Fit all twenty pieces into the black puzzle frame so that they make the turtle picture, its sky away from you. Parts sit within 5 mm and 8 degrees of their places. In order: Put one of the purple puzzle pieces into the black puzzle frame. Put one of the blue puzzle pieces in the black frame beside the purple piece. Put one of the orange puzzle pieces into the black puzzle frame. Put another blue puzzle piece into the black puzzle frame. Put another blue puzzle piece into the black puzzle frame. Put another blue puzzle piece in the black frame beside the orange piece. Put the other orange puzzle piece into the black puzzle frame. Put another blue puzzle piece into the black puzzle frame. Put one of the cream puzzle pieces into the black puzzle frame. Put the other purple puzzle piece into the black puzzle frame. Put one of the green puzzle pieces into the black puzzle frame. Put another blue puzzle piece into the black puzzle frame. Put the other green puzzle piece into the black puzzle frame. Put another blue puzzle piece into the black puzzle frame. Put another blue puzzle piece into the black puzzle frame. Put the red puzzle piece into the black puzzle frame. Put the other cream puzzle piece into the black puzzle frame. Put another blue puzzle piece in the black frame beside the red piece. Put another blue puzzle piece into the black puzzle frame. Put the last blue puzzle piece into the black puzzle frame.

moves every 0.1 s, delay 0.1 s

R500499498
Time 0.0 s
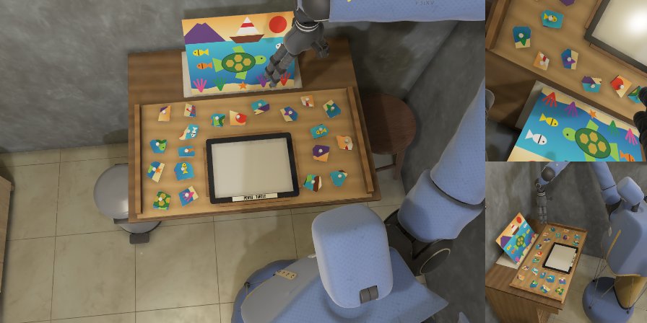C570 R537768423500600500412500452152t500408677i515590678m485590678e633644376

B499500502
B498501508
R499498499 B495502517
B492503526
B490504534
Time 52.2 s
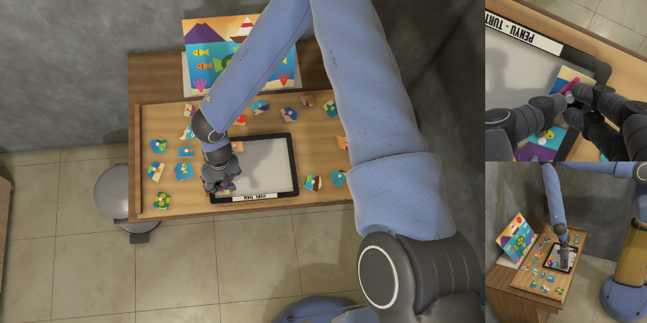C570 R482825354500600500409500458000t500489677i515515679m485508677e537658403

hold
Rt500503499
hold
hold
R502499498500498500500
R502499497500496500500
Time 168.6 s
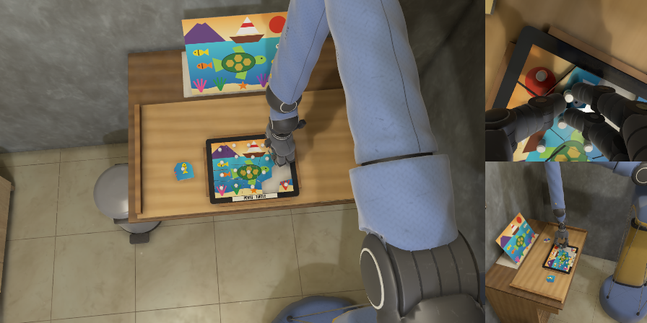C570 R525826380502600508547507412000t500489677i515515679m485508677e539634401

R501502497
R501501497
R501500496
R501500495499500500500
R502500500493501501500
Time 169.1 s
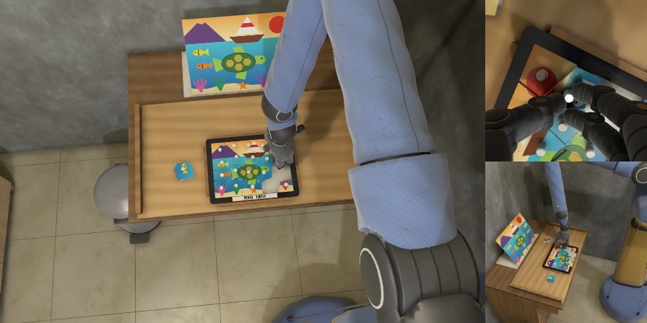C570 R525827378502599513547511412000t500489677i515515679m485508677e539637402

R502501505487501502500
R501501506489500502500
R501501503
R501501500
R501501500
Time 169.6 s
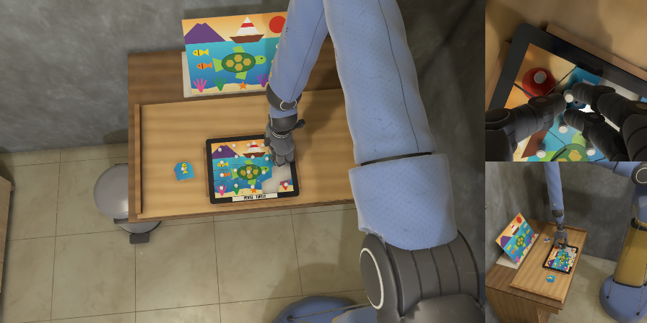C570 R526829380501600500546500411000t500489677i515515679m485508677e539635401

R501500499500500501500
R501499499
hold
hold
R501499499500499500500t500502499i500497499
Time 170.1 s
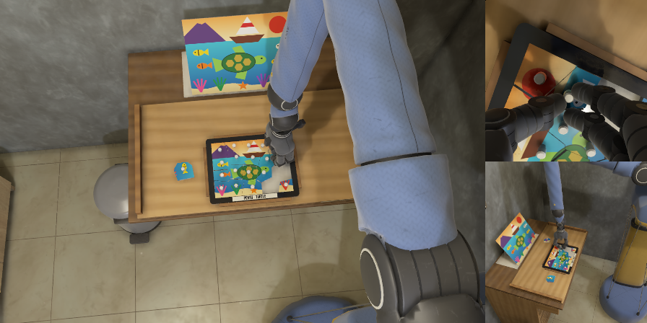C570 R526829380500600500546500411000t500489677i515515679m485508677e539635401

R501499499500498500500t500499500i500499500
R501499499500498500500t500498500i500502500m500502500
Rt500497500i500503500m500503500
R501498499t500496500i500504500m500505500
R501496499t500491500i500508500m500509501
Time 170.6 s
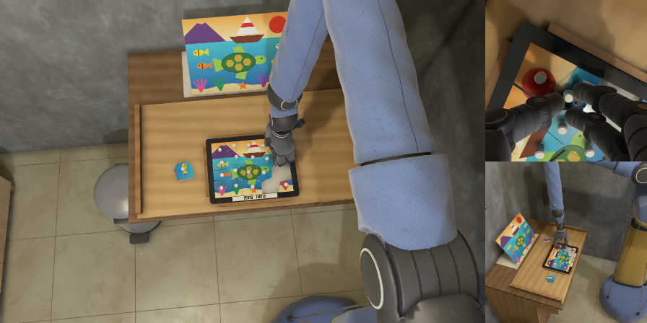C570 R526829379500600500548500412006t500486677i515517679m485511677e539635401

R501491499t500490500m500510501
R500485499500501500500t500493500i500503500m500508501
R494482499500506500500i500500499m500505500
R486483497500513500500
R472488495500525500500t500500499
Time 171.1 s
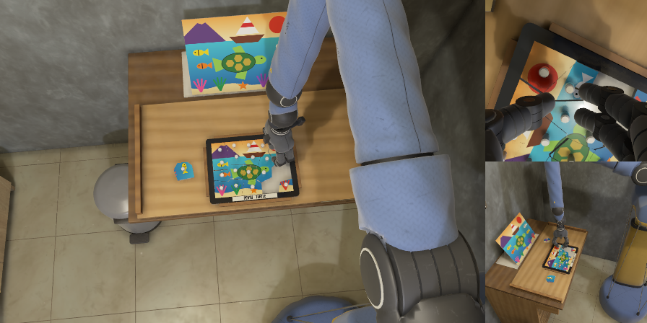C570 R523823379500600500540500408023t500476677i515522678m485521678e539629400

R461493494500535500500
R453496494500542500500
R451498493500544500500
R451499492500545500500
R451499493500545500500
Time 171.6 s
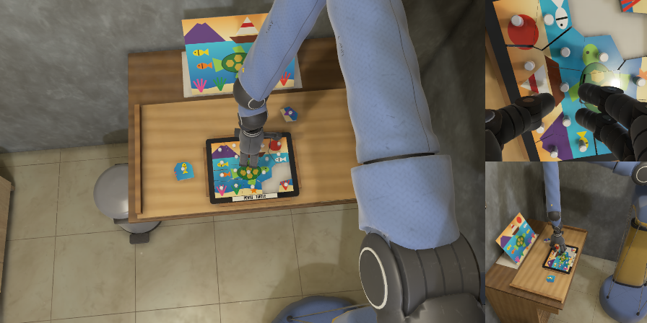C570 R499821376500600500469500405023t500476676i515522678m485521678e540635402

R450498492500546500500
R450498492500546500500
R451498492500545500500
R451499493500545500500
R451499493500545500500
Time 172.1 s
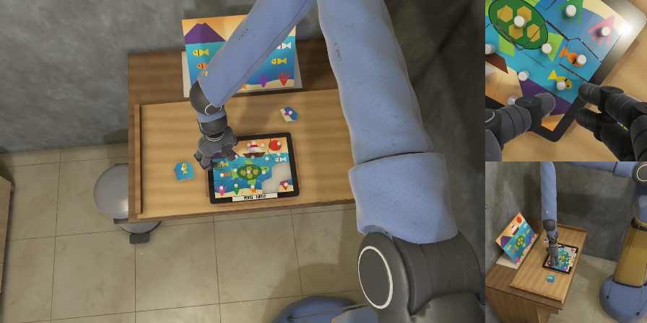C570 R476821373500600500413500450023t500476676i515522678m485522678e539647403

R452498493500544500500
R458498493500539500500
R465499494500533500500
R476505496501523500500
R485510497501514500500
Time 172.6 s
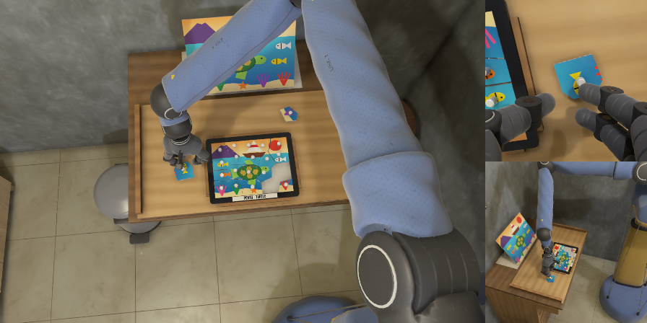C570 R453822370500600500402500520023t500476676i515522678m485522678e532667402

R494508498500506500500
hold
hold
hold
hold
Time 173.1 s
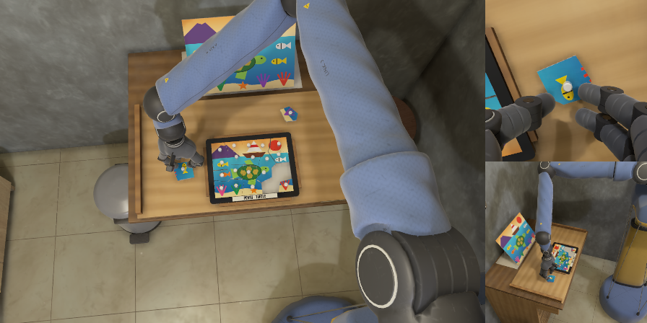C570 R451824370500600500403500525023t500476676i515522678m485522678e531670402

R500505497t500503500i500496500m500497500
R500511496t500504500i500495500m500496500
R500513496m500496500
R500511499501501500500t500504500i500495500m500496500
R501506499t500504500i500495500m500496500
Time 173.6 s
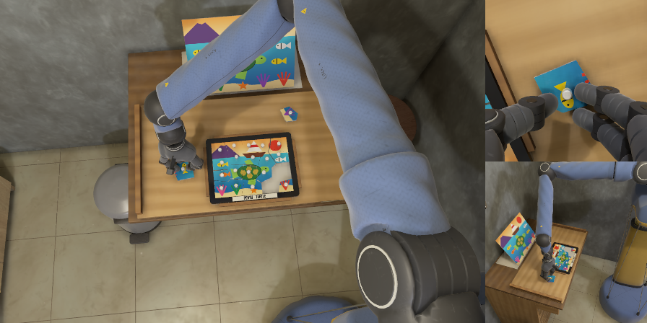C570 R450830369500600500403500525014t500481676i515517678m485517678e529675401

Rt500504500i500495500m500496500
R502498499t500504500i500495500m500496500
Rt500504500i500495500m500496500
R501499499t500499500i500499500m500496500
Ri500500499m500496500
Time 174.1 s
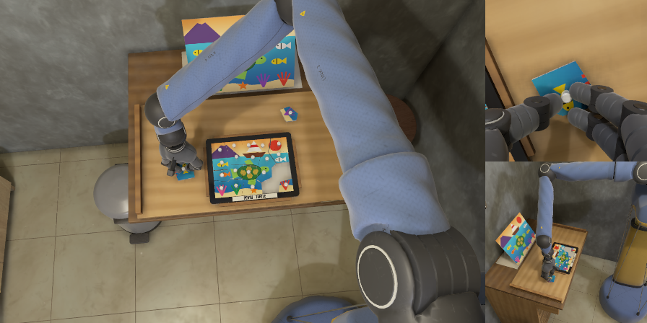C570 R451830369500600500403500526005t500485677i515513679m485512678e529676401

Rm500495500
Rt500502500i500498500m500500499
Rt500504499i500496499m500500499
hold
hold
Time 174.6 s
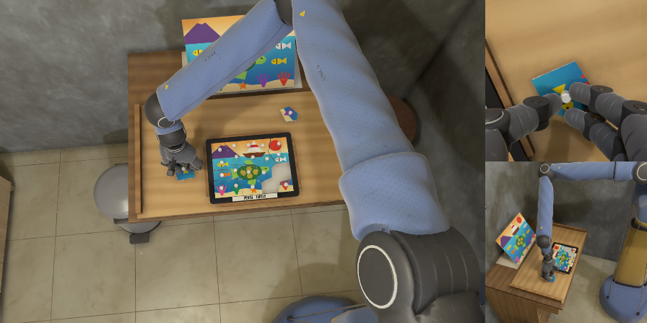C570 R451831369500600500403500526004t500485676i515512678m485509677e529676401

Ri500496499
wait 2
R501492499t500503499
R503485499500499500500m500499500
R509480499500496501500
R519479498500491500500
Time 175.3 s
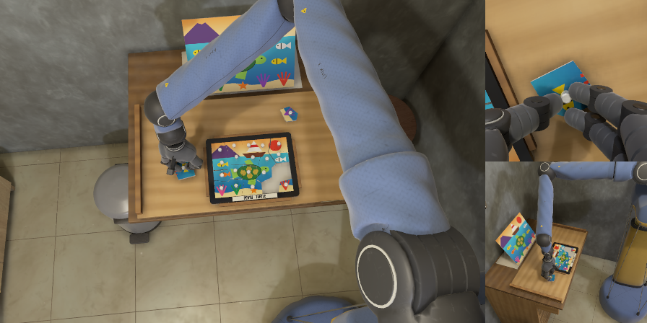C570 R452826369500600500403500524003t500485676i515512678m485509677e531671402

R535482498500483500500
R549488497500475500500
R557493497499471500500
R561497497499469500500
R561498498500469500500e513466500
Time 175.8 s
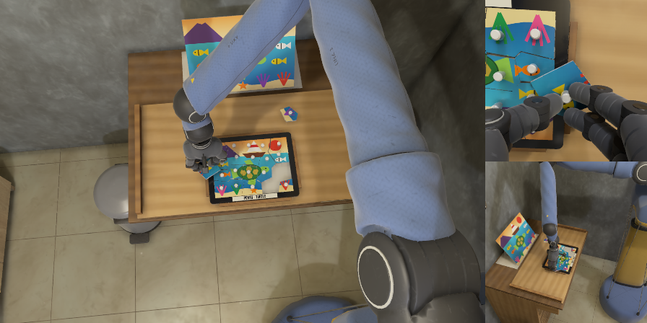C570 R476821368500600500402500481003t500485676i515512678m485508677e537651403

R562499498500469500500
R561499497499469500500
R561499497499469500500
R561498497500469500500
R558498498500470500500
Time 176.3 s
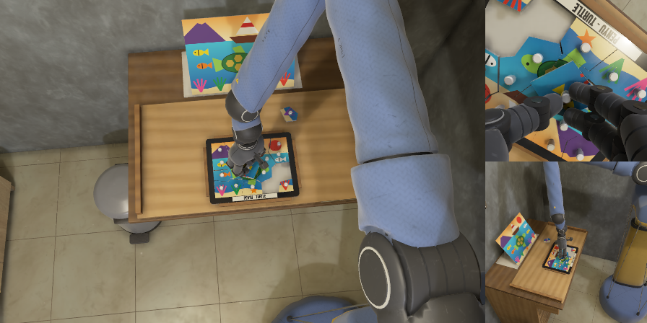C570 R507821367500600500427500431003t500485676i515512678m485508677e541635402

R553499498500473500500
R545500498500478500500
R531502498500485500500
R520505498499490500500
R509510499
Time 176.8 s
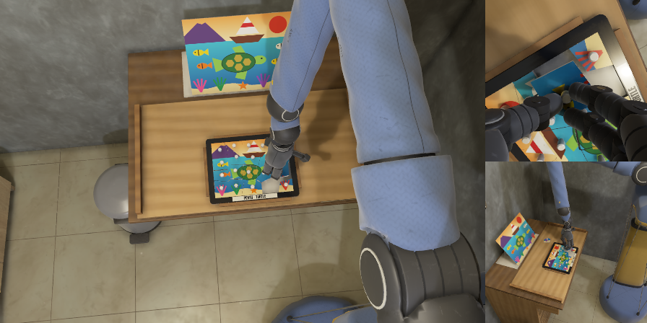C570 R527822366500600500456500410003t500485676i515512678m485508677e541631401

R504512500i500495498
R501508499
R500502499501500500500
R500499499
hold
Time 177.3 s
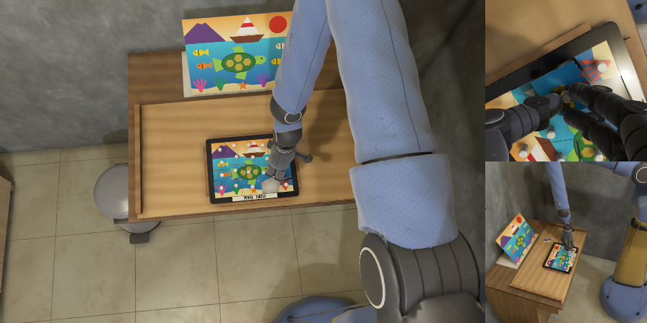C570 R527826367500600500457500410003t500485676i515512678m485508677e540635402

hold
R501498497504499503500
R501498496508498506500
R502499496509498506500
R503500497507499505500
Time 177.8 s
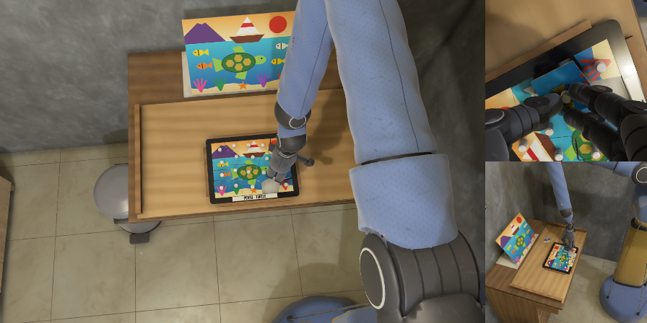C570 R527826366494599509458505409003t500485676i515512678m485508677e540637402

R502501497
R502501498
R503501498
R504500497499500499500
R501502499494500496500
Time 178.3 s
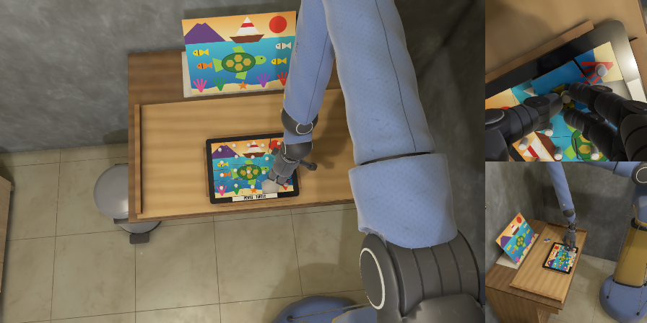C570 R528827365492599511458507409003t500485676i515512678m485508677e540639402

R497503503489500492500
R497503504491500493500
R500502503
R502501501
R502500500
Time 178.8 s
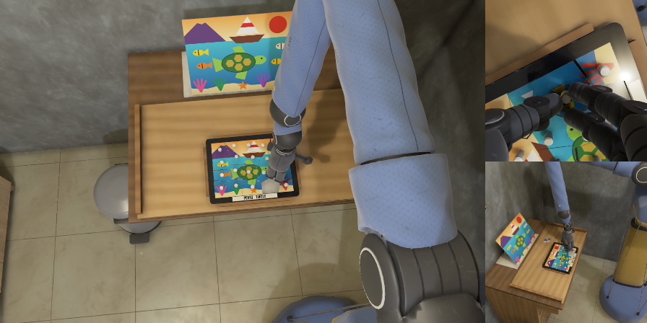C570 R528829366500600500459500409003t500485676i515512678m485508677e540638402

R501500499
hold
hold
hold
R501499499500499500500t500501500i500498499
R501499499500498500500t500499500i500499500
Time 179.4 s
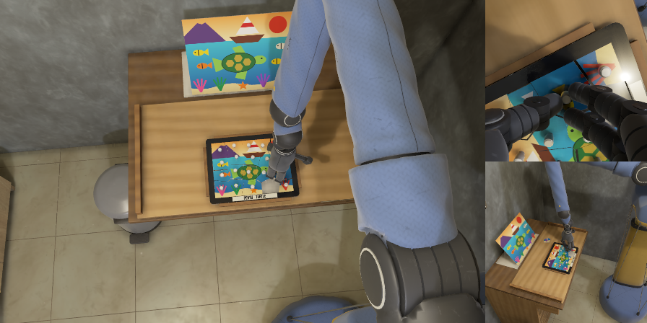C570 R528829366500600500459500409003t500485676i515512678m485508677e540638402

Rt500498500i500502500m500502500
Rt500497500i500503500m500503500
R501498499t500496500i500504500m500505500
R501495499t500492500i500510500m500510501
R501490499i500508500m500510501
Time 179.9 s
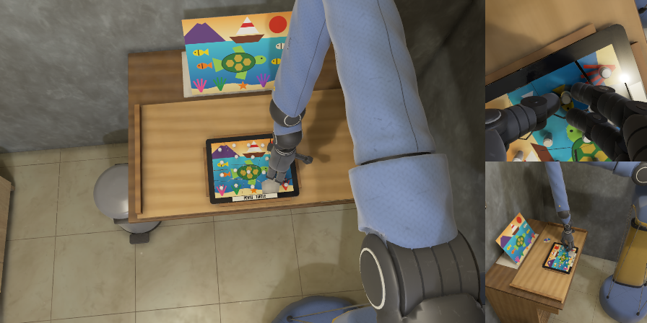C570 R528829366500600500460500408013t500480676i515517678m485513677e540638402

R501485500t500497500m500508501
R502483508i500502500
R503484518
R506487534m500501500
R508490548
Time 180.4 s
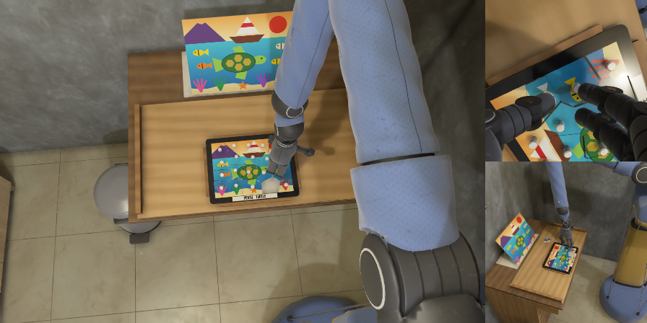C570 R529822374500600500460500408023t500477676i515522678m485521678e541628400

R511495557500501500500
R511497561
R511499561500501501500
R510498559
R509498553
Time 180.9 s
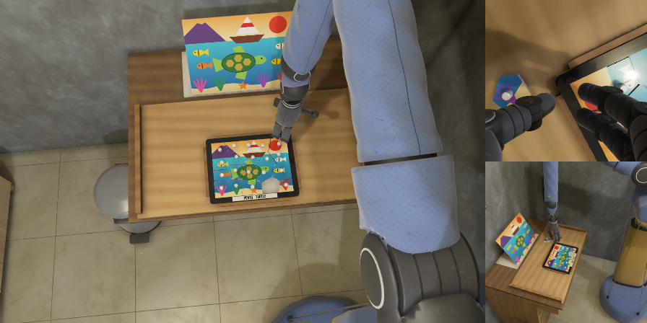C570 R534821405500600500459500409023t500477676i515522678m485522678e541623399

R507499543501501500500
R506505530
R504510518
R502508508
hold
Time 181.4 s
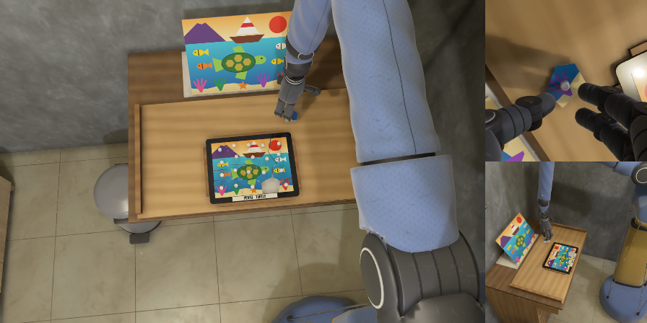C570 R536824419500600500458500409023t500477676i515522678m485522678e541627400

hold
hold
hold
R502505499t500504500i500495500m500496500
R504511498m500495500
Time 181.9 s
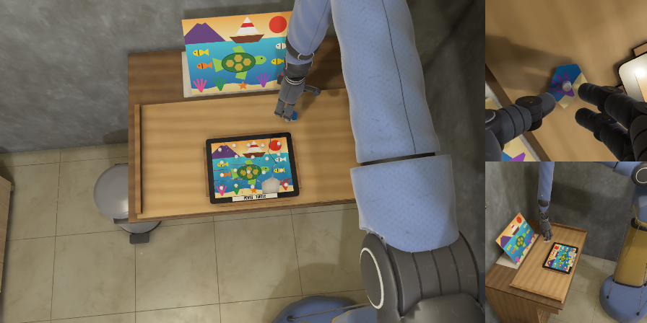C570 R536824419500600500458500409021t500477676i515521678m485521678e541628400

R504514498t500504500i500495500m500495500
R502512498t500504500i500494500m500495500
R501507498t500504500i500495500m500495500
Rt500504500i500494500m500495500
Rt500504500i500494500m500495500
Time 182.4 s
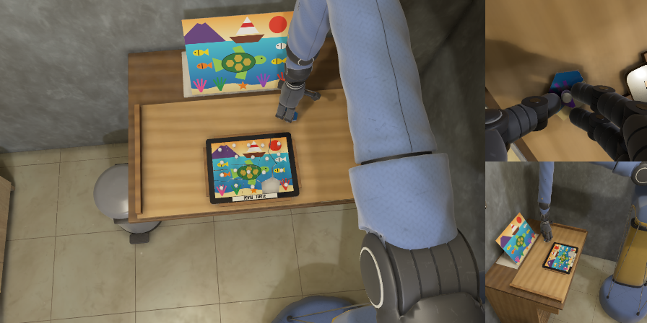C570 R537830419500600500458500409007t500484676i515513678m485513678e540633401

Rt500499500i500498500m500495500
R501499500t500499500i500500499m500495500
Rt500503499i500496498m500499499
Rt500506498m500499498
Rm500500499
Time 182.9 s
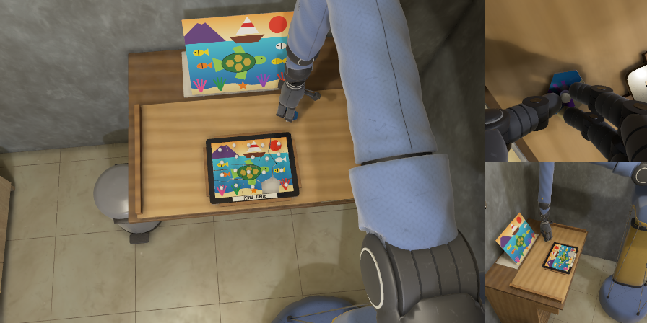C570 R537830419500600500458500409003t500485676i515512678m485508677e540633401

R500497499i500496499
R500492499t500503499i500495499
R500486497500499500500
R499481491500496500500i500495498
R496479481500491500500
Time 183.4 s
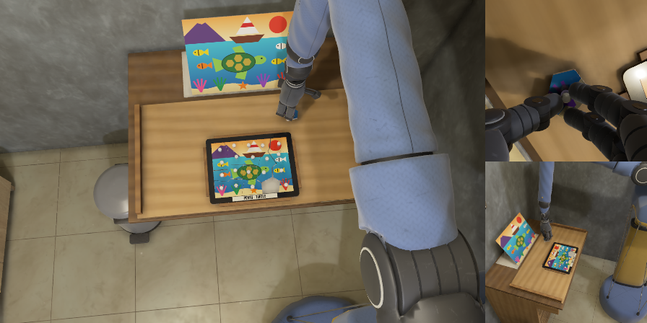C570 R537826419500600500459500409003t500485676i515512679m485508677e540631401

R492483464500482500500
R488489450500475500500
R485495441500471500500
R484498439500469500500e499506501
R484499438499469500500
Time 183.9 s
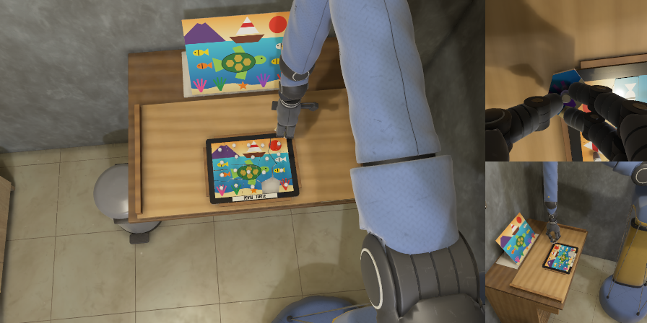C570 R530821393500600501503501400002t500485676i515512678m485508677e539624399

R484499437499468500500
R485498437500468500500
R485499439500470500500
R487499446499473500500
R489500455499477500500
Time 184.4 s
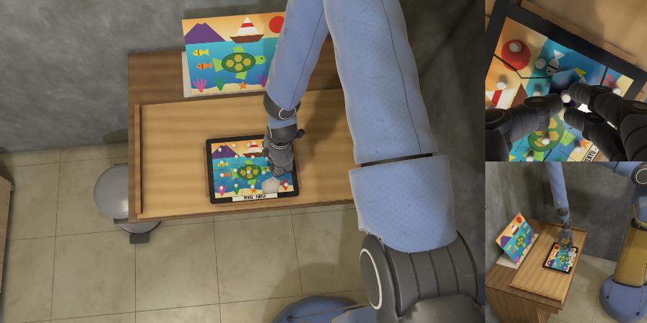C570 R522821362500600500555500416002t500485676i515512678m485508677e537631400

R493503469500484500500
R496506480500491500500
R499510490500496500500
R500512496
R501508499
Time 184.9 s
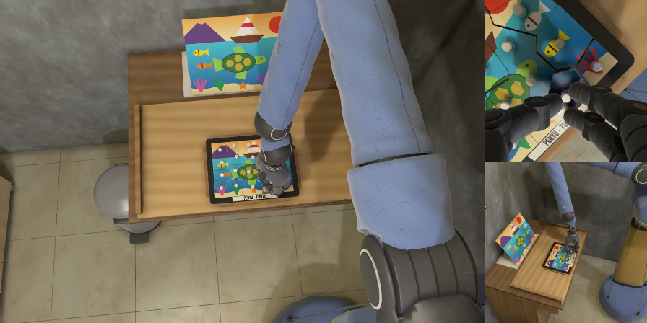C570 R519825353500600500568500427002t500485676i515512678m485508677e537641402

hold
hold
hold
R501500498500502500500
R502502498500504500500
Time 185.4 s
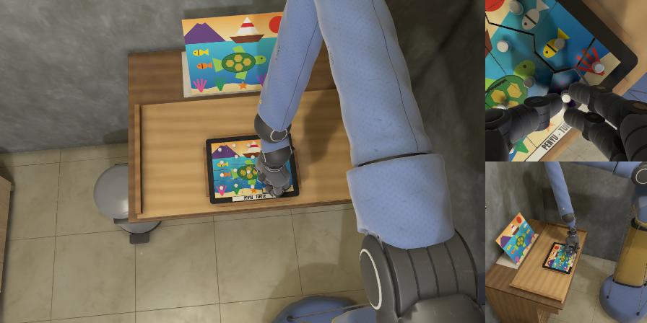C570 R519826353500600500567500426002t500485676i515512678m485508677e537642402

R502503498500504500500
R501503499
R501503499
R501503499
R501503499
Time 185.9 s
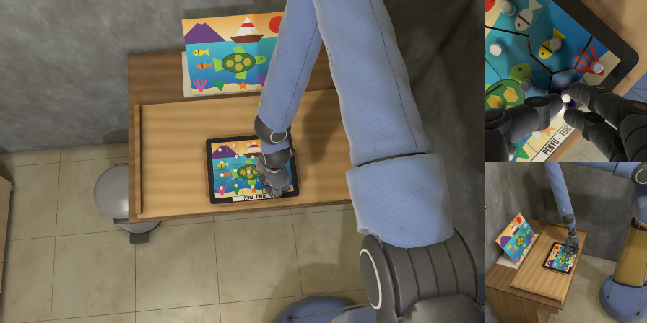C570 R520828353500600500565500424002t500485676i515512678m485508677e537644402

R501502499
hold
hold
R501499499500499501500i500497499
R501499499500498501500t500501500i500499500
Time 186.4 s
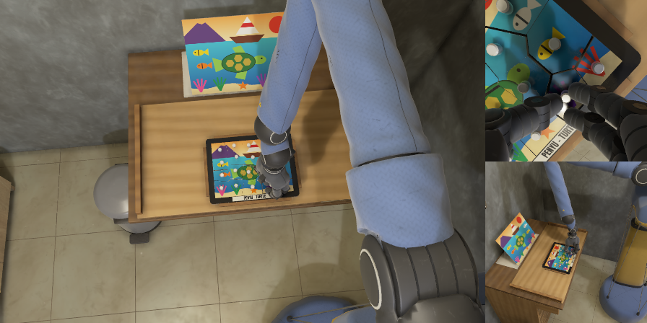C570 R520829353500600500565500424002t500485676i515512678m485508677e537645403

R501499499500498500500t500499500i500501500m500501500
Rt500498500i500502500m500503500
R501498499t500496500i500504500m500504500
R501496499t500495500i500505500m500505500
R501491499t500488500i500513500m500514501
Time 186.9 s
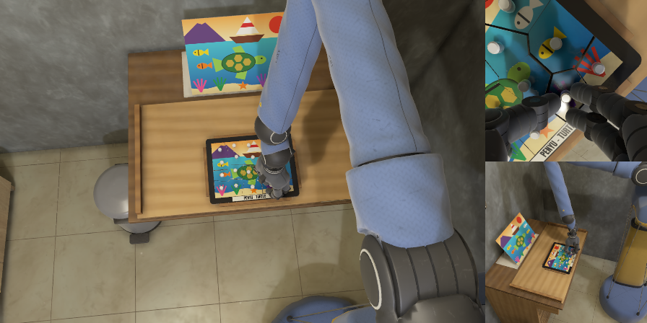C570 R520829353500600500566500425010t500481677i515515678m485512677e537644402

R501486499t500481500i500519500m500522501
R501483500t500476500i500525500m500526501
R501482500t500474500i500527500m500529501
R501474503t500473500i500528500m500529500
R502464506t500473500i500528500m500529500
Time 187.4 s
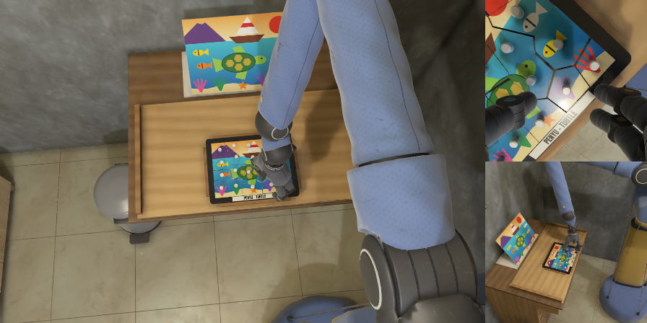C570 R520820353500600500566500425078t500448677i515549679m485548679e537635401

R504457512t500473499i500528499m500528499
R505455517t500472499i500527499m500523500
R506455523500500500500t500481501i500520500m500523500
R506456528t500487500
R507461529i500508499m500510499
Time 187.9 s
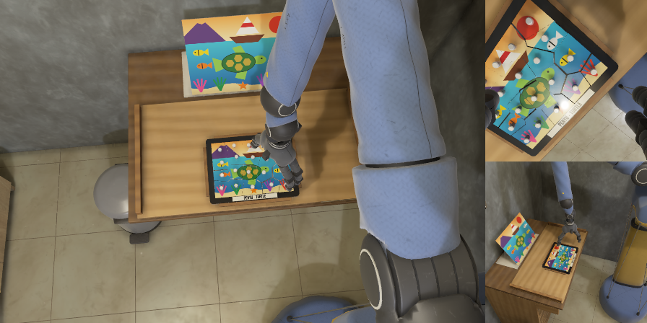C570 R522797364500600500566500425152t500411677i515586679m485587679e538606393

R507468527t500496499
R505477521t500498500
R504486513t500499500i500501500
R502493506
hold
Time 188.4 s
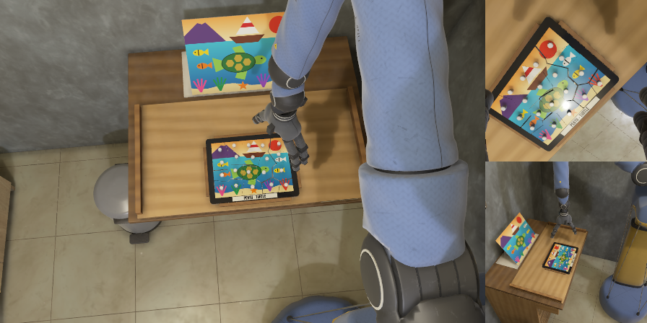C570 R524787373500600500566500425152t500408677i515591678m485590678e541592386

hold
hold
hold
hold
hold
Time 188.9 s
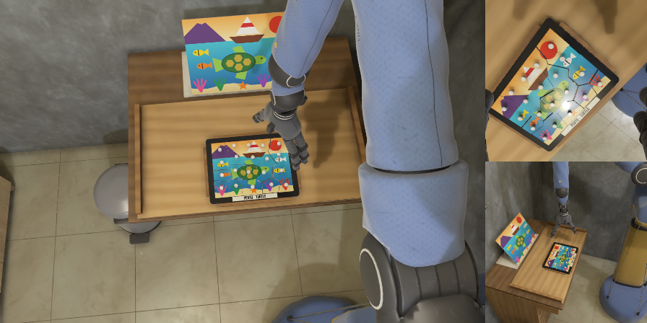C570 R524787373500600500566500425152t500408677i515590678m485590678e541592386

hold
hold
hold
hold
hold
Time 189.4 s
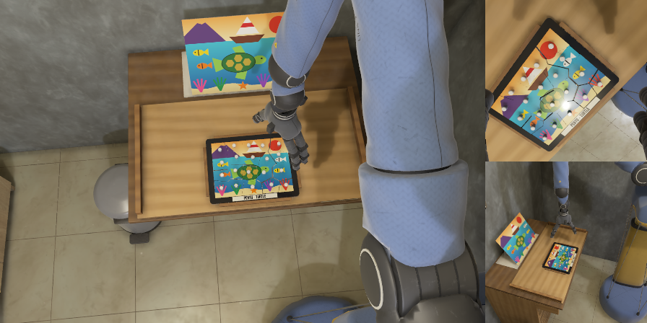C570 R524787373500600500566500425152t500408677i515590678m485590678e541592386

done
